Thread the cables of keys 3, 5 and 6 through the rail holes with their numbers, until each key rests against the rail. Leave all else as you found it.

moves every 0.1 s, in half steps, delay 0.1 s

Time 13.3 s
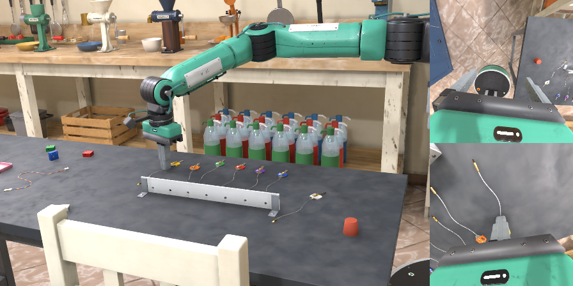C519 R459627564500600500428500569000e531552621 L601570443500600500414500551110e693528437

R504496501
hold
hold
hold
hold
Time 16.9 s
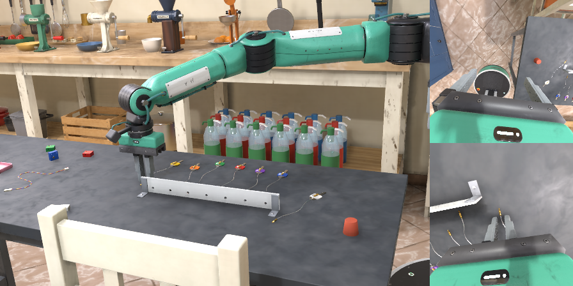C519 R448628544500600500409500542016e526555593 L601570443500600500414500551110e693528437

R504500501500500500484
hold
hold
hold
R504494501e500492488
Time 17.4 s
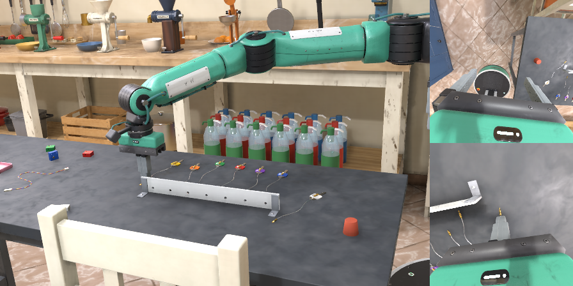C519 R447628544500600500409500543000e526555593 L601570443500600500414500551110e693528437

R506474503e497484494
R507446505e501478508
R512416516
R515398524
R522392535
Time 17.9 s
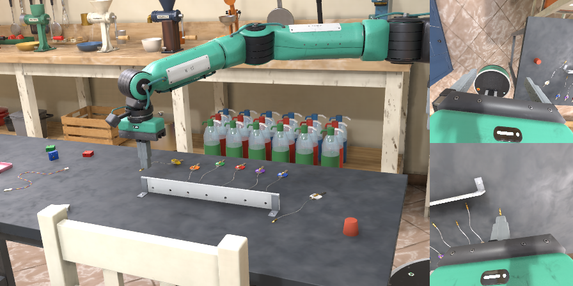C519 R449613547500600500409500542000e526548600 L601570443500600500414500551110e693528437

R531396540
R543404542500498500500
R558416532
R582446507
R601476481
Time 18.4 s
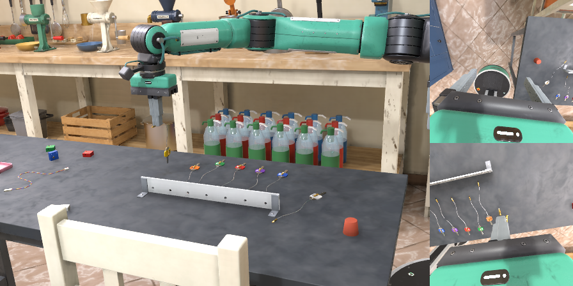C519 R459591555499600499409499541000e529544616 L601570444500600500414500551110e693528437

R609494466
R612498464
R612498464
R612498464500498498500
R612500462
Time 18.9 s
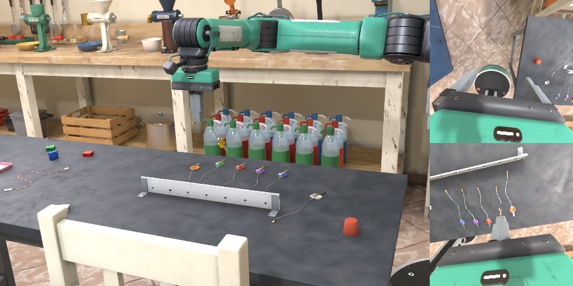C519 R487590547499600500409499541000e533548627 L601570443500600500414500551110e693528437

R605500465
R586500471
R559500479
R532500490
R512498498
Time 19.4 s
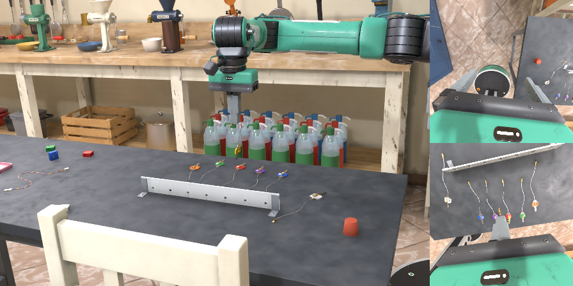C519 R508590540500600500409500541000e534548629 L601570443500600500414500551110e693528437

hold
hold
hold
hold
hold
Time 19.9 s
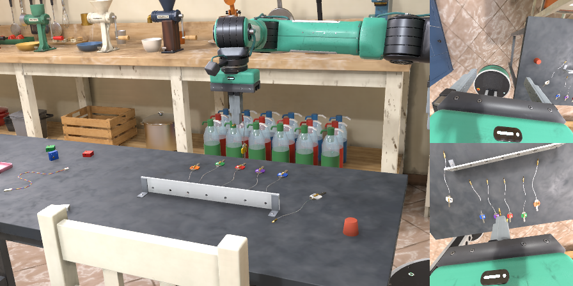C519 R508590540500600500409500541000e534548629 L601570443500600500414500551110e693528437

hold
R499510492e498490488
R496526483
R491538473
R488546464
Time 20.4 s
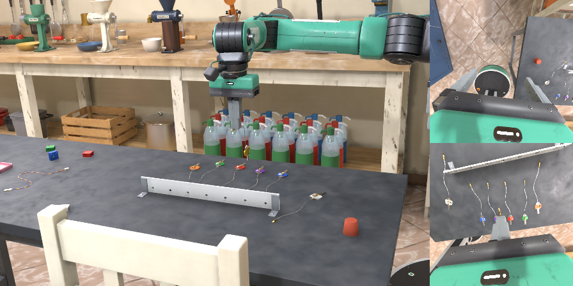C519 R507595536500600500409500541000e533547626 L601570443500600500414500551110e693528437

R486554450
R484558439
R487562442500500502500
R493564449
R497566461e489502448
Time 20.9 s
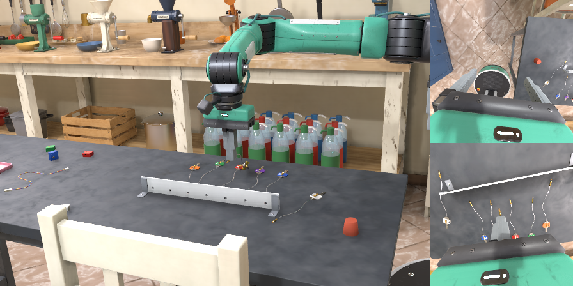C519 R503609523500600500409500541000e529546615 L601570443500600500414500551110e693528437

R500564470e491502457
R503552478
R504538484
R503518492
hold
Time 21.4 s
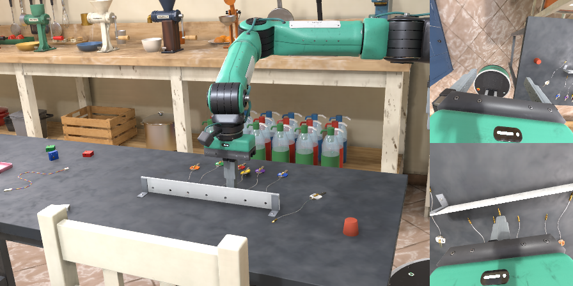C519 R503624517500600500409500541000e527548605 L601570443500600500414500551110e693528437

R502496500
hold
hold
hold
hold
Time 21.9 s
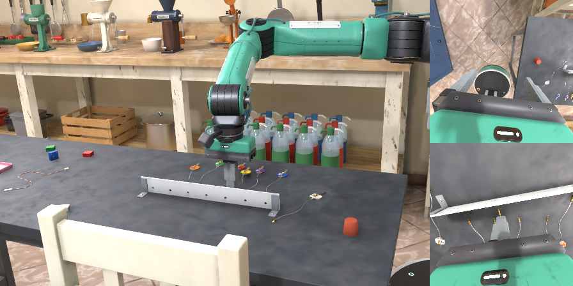C519 R503624517500600500409500541000e527548605 L601570443500600500414500551110e693528437

hold
R502498498500504500500
R503498494500508500500
R503498490500510500500
R504498488500510500500
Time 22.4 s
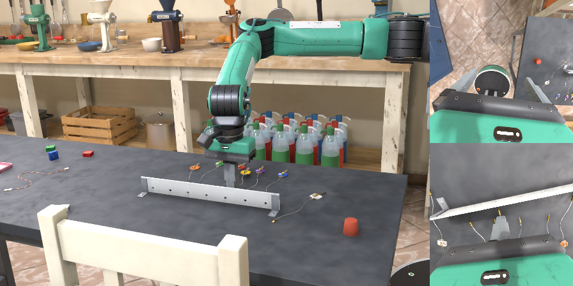C519 R503624515500600500411500545000e527548604 L601570443500600500414500551110e693528437

R501498490
R499496492
R499496492500500502500
R499498492
R499498492
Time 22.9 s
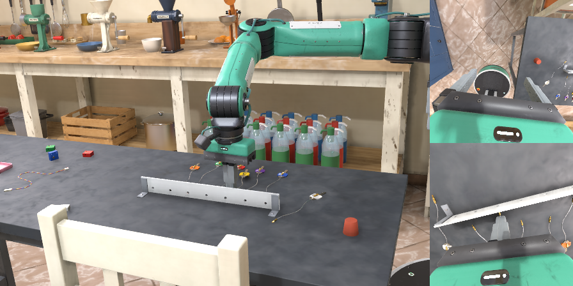C519 R503624513500600500412500547000e526548601 L601570443500600500414500551110e693528437

R499498494
hold
hold
R502496500
hold
hold
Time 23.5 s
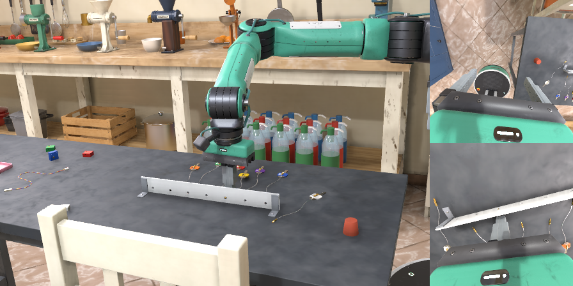C519 R502624512500600500412500547000e526548600 L601570443500600500414500551110e693528437

hold
R502498498
R501498496
R499496492
R497496490
R497498490
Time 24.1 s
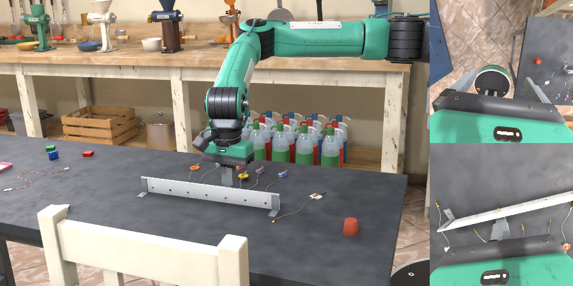C519 R502624510500600500412500547000e526548599 L601570443500600500414500551110e693528437

R497498492
hold
hold
hold
R502496500500500500516
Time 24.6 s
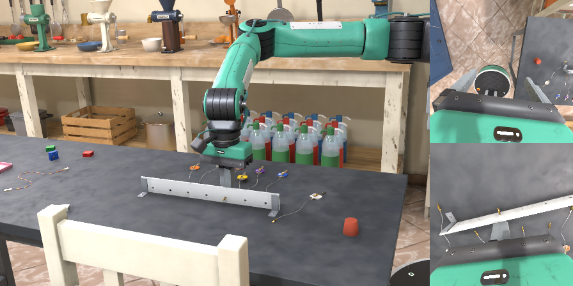C519 R501624509500600500412500547000e526548597 L601570443500600500414500551110e693528437

hold
hold
hold
R503482504
R507454509
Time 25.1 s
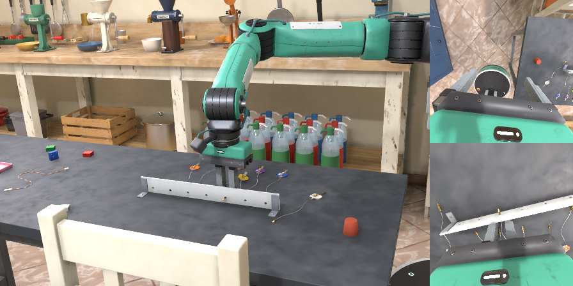C519 R501623509500600500412500547016e526547597 L601570443500600500414500551110e693528437

R507436507500498500500
R504436502500494500500
R496454487500492500500
R486472466500492500500
R484494456500494500500e497492441
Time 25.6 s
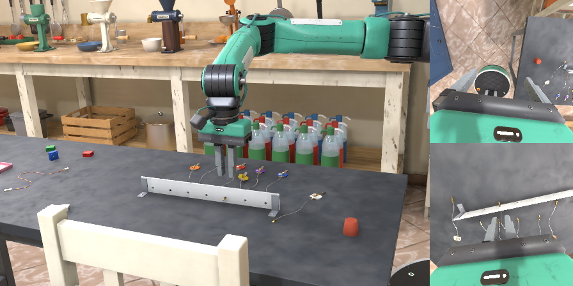C519 R500611508500600500410500543016e526545598 L601570444500600500414500551110e693528437

R485514458500496500500e499496443
R489534474500496500500
R497552494
R503556504500500502500
R507550509
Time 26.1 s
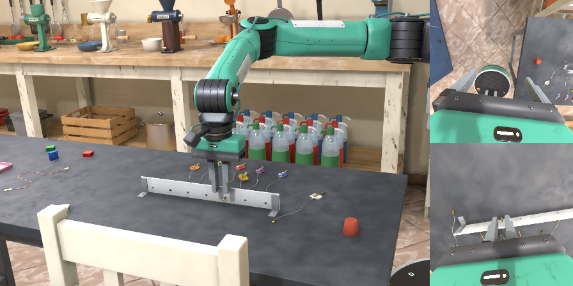C519 R497620501500600500409500540016e526546588 L601570444500600500414500551110e693528437

R507532509
hold
R504500502
hold
hold
R502496502500500500484
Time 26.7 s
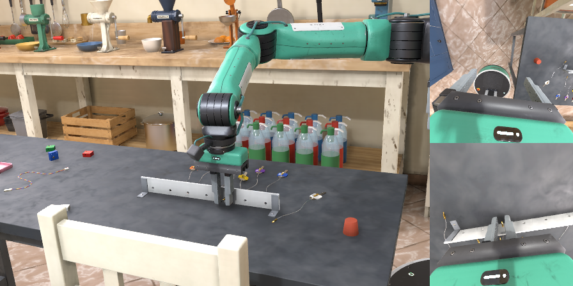C519 R498625502500600500409500541016e526548589 L601570443500600500414500551110e693528437

hold
hold
R502498500
R497498490
R490498470498500502500
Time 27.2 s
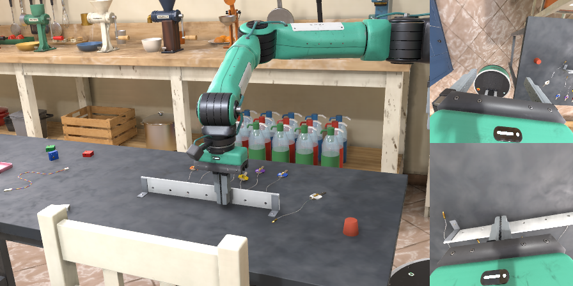C519 R498625502500600500409500541003e526548588 L601570443500600500414500551110e693528437

R480496449496500501500
R472496432494500503500
R470496423494500503500
R470498421494500503500
R471496428494500503500
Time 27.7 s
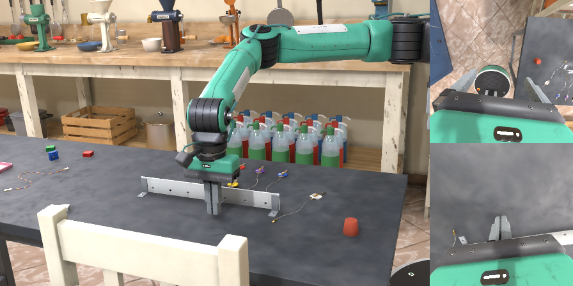C519 R491625486499600496409501541003e528550571 L601570443500600500414500551110e693528437

R475498440496500503500
R483498458
R490498470
R496500483
R501502496
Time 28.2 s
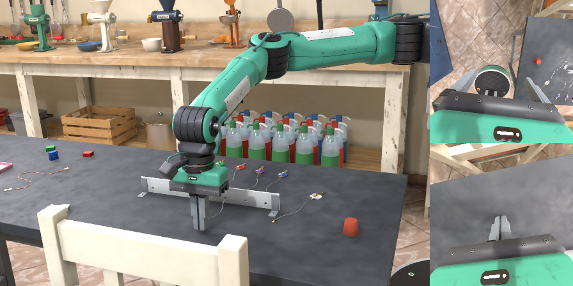C519 R485625474498600494409500541003e531553559 L601570443500600500414500551110e693528437

R504504502
hold
hold
hold
R502496502500500500513
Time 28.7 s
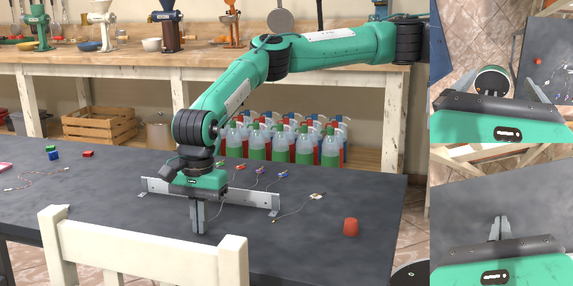C519 R485626474497600494409500541003e531553558 L601570443500600500414500551110e693528437

hold
hold
hold
R506486503e501492496
R507464507e500480502
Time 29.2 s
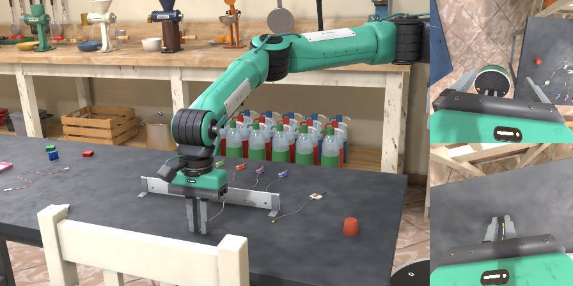C519 R485626474498600494409500541016e531552558 L601570443500600500414500551110e693528437

R524446515
R557444529
R582450539502500500500
R595458543504502499500
R601470543504506499500
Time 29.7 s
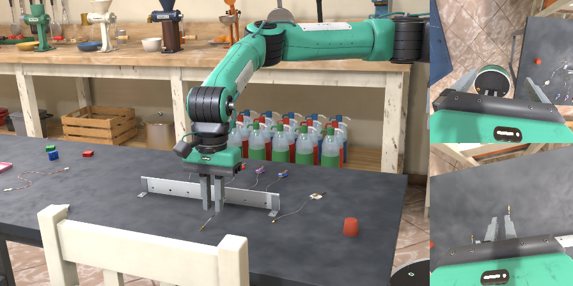C519 R497614480497600494409500541016e528544573 L601570444500600500414500551110e693528437

R601480543504510499500
R603488546504512499500e496488546
R603492548502514496500e499486542
R605496548502516496500e499492540
R605498548504518497500
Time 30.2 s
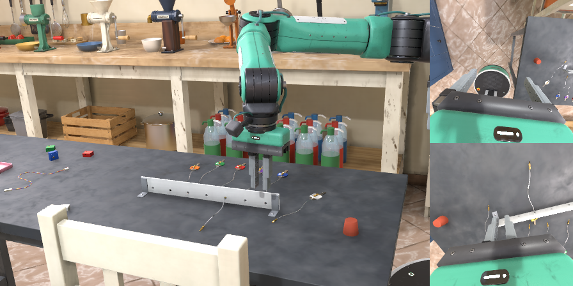C519 R521611491498600497412500548016e527540585 L601570443500600500414500551110e693528437

R597508545504516497500
R584526539504514499500
R559540528502510498500
R529546512
R510538503
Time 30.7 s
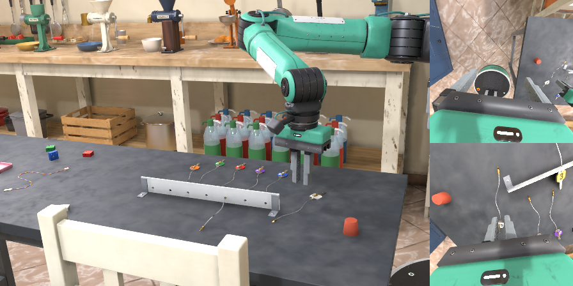C519 R544617502500600500420500560016e526543591 L601570443500600500414500551110e693528437

R502518500
hold
hold
hold
R504508501500498500500
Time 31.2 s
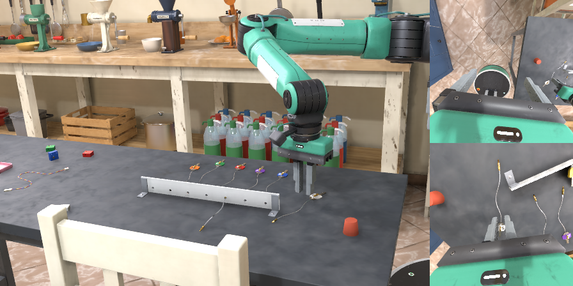C519 R544621502500600500420500560016e526544591 L601570443500600500414500551110e693528437

R504520501500496500500
R504524501
R504522501500496500500
R504516501
R502512500
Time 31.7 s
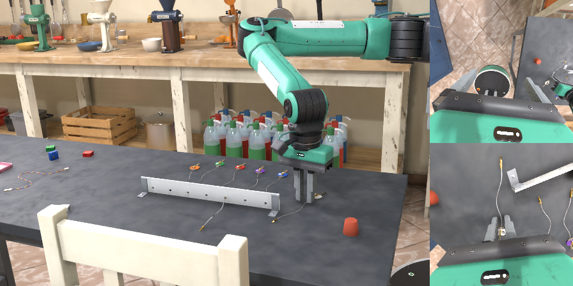C519 R544626502500600500418500557016e526546590 L601570443500600500414500551110e693528437

R502506500e502494488
Re501492490
hold
hold
hold
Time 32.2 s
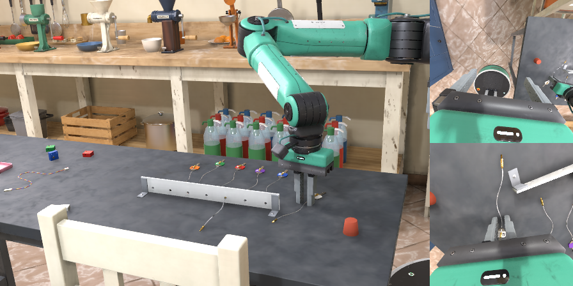C519 R544627501501600500418500557016e526545589 L601570443500600500414500551110e693528437

hold
R502500502
hold
R502502502
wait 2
R502502500502500502484
hold
R502502502
hold
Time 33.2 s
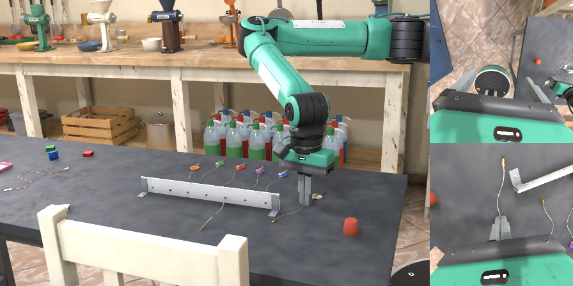C519 R544627501500600500418500557000e526545589 L601570443500600500414500551110e693528437

R502500502500496500500
R502496502500486500500
R504494501500476500500
R506494499500470500500
R508496499502466500500
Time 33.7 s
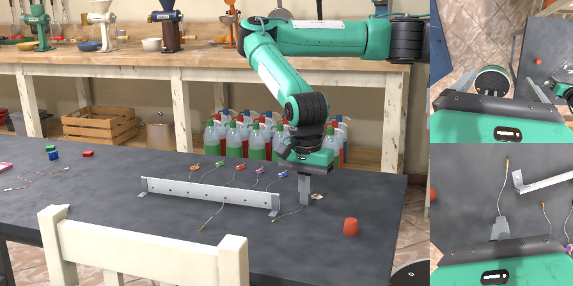C519 R544627501500600500412500547000e526545589 L601570444500600500414500551110e693528437

R506498499502464500500
R506498499500466500500
R506498499500470500500
R504496499500478500500
R502496498500488500500
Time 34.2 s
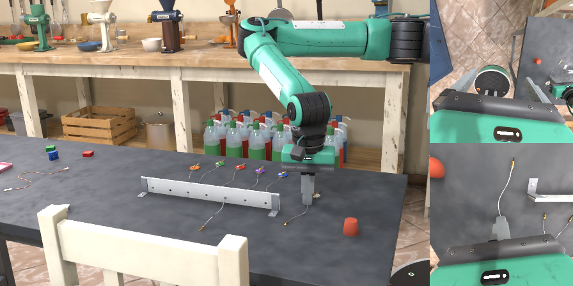C519 R545627501500600500402500521000e526546588 L601570443500600500414500551110e693528437

hold
hold
hold
hold
hold
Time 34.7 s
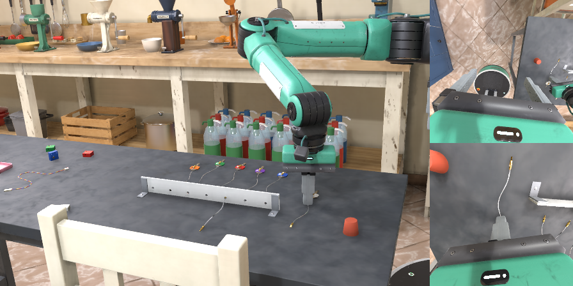C519 R545627501500600500401500516000e526546588 L601570443500600500414500551110e693528437

hold
R504498501500500500516
hold
hold
hold
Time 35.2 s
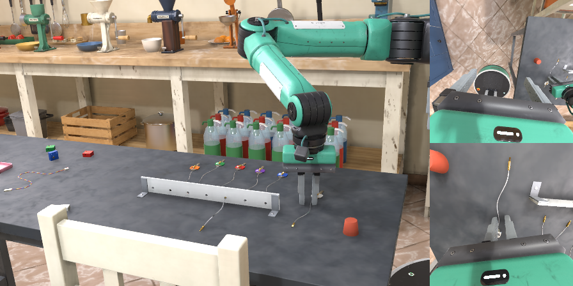C519 R546627501500600500401500516016e526546588 L601570443500600500414500551110e693528437

R500494500
R497478492500502500500
R491462479500508500500
R483466461500520500500
R475482446500532500500
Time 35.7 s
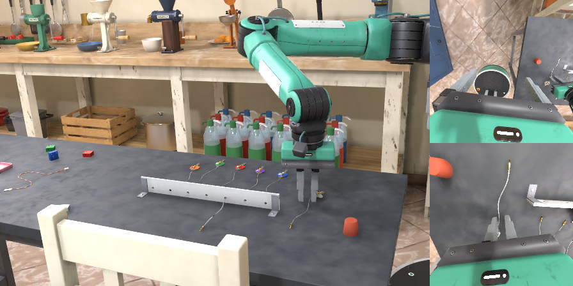C519 R544623499500600500402500518016e526544587 L601570444500600500414500551110e693528437

R471492440500538502500e506492440
R473496442500538502500e507490442
R476496449498536502500
R481496459498530502500
R489496476500516500500
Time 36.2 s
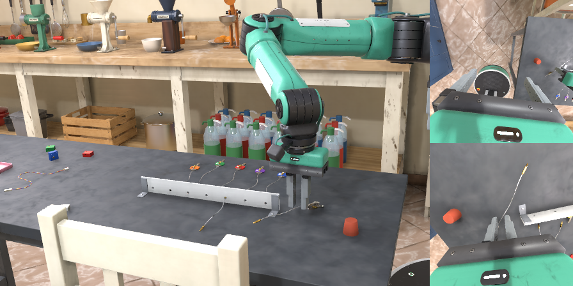C519 R537621484500600500412500548016e528542574 L601570443500600500414500551110e693528437

R497496492500506500500
hold
hold
hold
R502498500
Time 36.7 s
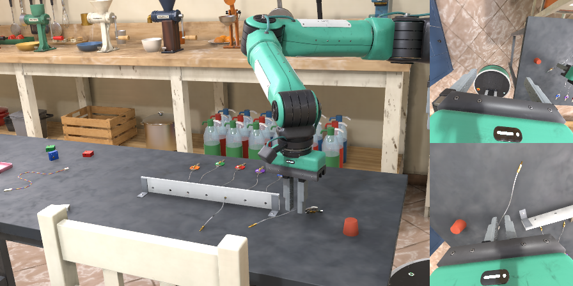C519 R535621481500600500416500555016e528543571 L601570444500600500414500551110e693528437

hold
hold
hold
hold
R500496500500512500524
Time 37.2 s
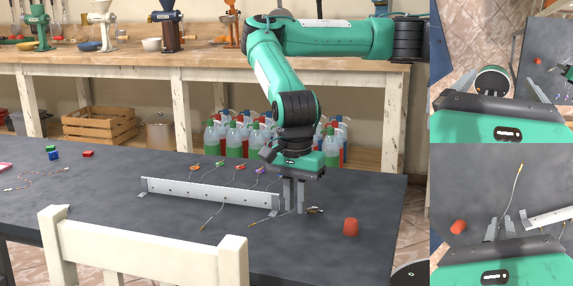C519 R535621481500600500416500555016e528543571 L601570443500600500414500551110e693528437

R500496498500524502500
R501496496500532502500
R501496496500534500500
R499496496500534500500
R499496496500534502500
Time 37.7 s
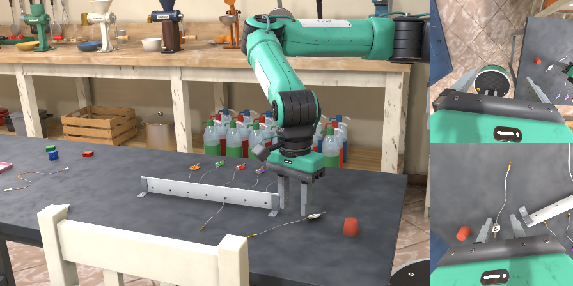C519 R535621480500600500429500571040e528543570 L601570443500600500414500551110e693528437

R501496496500532502500
R501494496500528500500
R500496498500518500500
hold
hold
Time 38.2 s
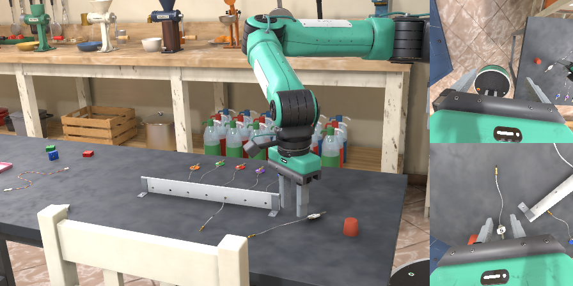C519 R534620479500600500450500586040e528543569 L601570443500600500414500551110e693528437

hold
R483498490500506500476
R462498479500514500500
R444500469500520500500
R436500466500522500500e511504459
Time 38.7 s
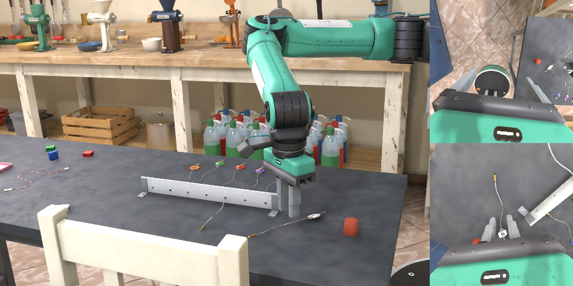C519 R529620476500600500456500590016e529544566 L601570443500600500414500551110e693528437

R442500468500520502500
R455498474500516502500
R477498487
R492496497
hold
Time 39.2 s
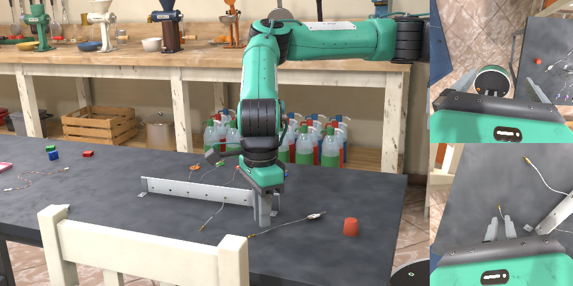C519 R517621469501600501468500595016e531544559 L601570443500600500414500551110e693528437

hold
R504508501
R502520500
R502524500
R502522500
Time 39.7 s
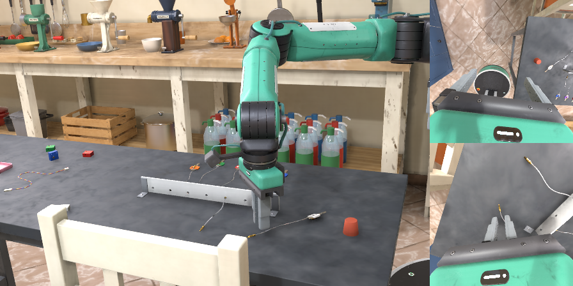C519 R516624469500600500468500595016e531546559 L601570443500600500414500551110e693528437

R502516500
R502512500
hold
hold
hold
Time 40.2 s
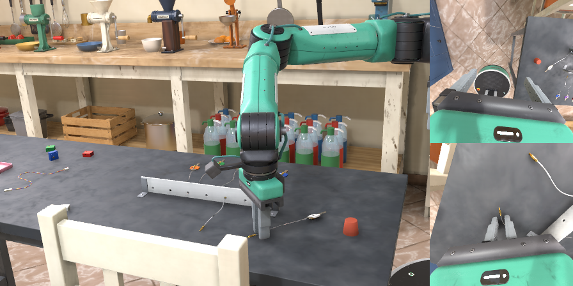C519 R516627469500600500468500595016e531547558 L601570443500600500414500551110e693528437

hold
hold
R502498502
hold
hold
R502500502
R502502502
hold
hold
R502502502500502500484
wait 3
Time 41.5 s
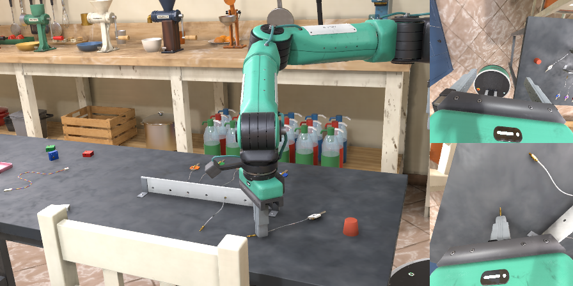C519 R516627469500600500469501595000e531548558 L601570443500600500414500551110e693528437

R501490504
R503470504
R510440503500496500500
R519412507500492500500
R527398512500484500500
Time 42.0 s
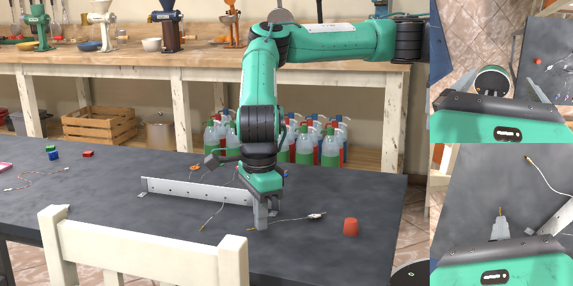C519 R517622470500600500468500595000e531545560 L601570444500600500414500551110e693528437

R536402517500474500500
R542410520502468500500e501460520
R544416522502464500500e502462518
R543424526500464498500e501468524
R540438533500464498500
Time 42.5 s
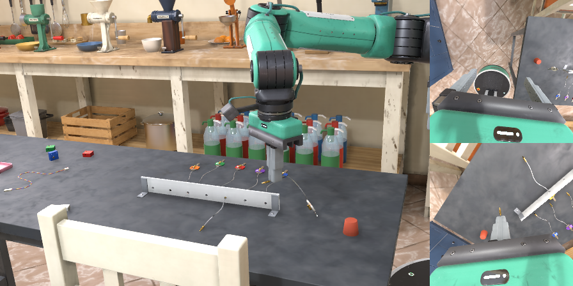C519 R525598474500600500447500585000e530534567 L601570443500600500414500551110e693528437

R534456547500464500500
R531474560500462500500
R518490577502464498500
R500496591502468498500
R480500596500474498500
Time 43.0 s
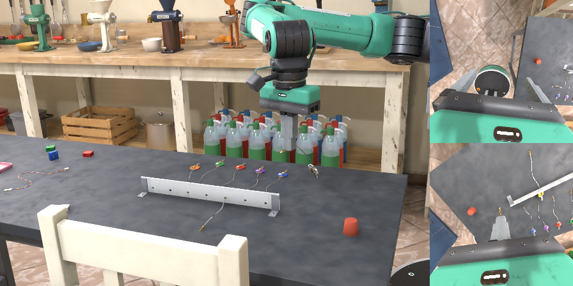C519 R533588488500600500422500562000e528532581 L601570443500600500414500551110e693528437

R462502594500482498500
R446502590502488500500
R440500589502492500500e505518573
R438500587500494500500e509518574
R436500587500494500500e511522572
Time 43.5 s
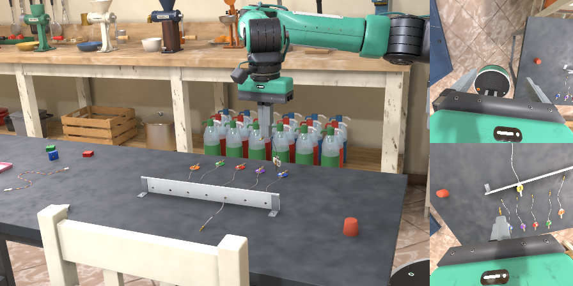C519 R522589511500600500413500549000e528538605 L601570443500600500414500551110e693528437

R436500587502494500500
R438500587502494500500
R439500585500494500500
R439500585500494500500
R448500574502494500500
